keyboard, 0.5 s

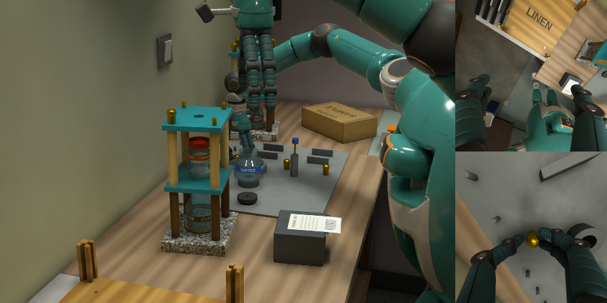R 20 672 1786, -1 100 -1, 79 0 -61, 25, tips 0 -21 145, 12 21 147, -12 20 147. L 35 235 919, 0 100 0, -16 0 99, 126, tips 0 75 145, 12 -74 147, -12 -74 147. Base. Camera 703, 0 34 94, 100 1 0

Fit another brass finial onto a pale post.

R> a1 x10 thumb 0 5 0 index 0 -5 0 middle 0 -5 0
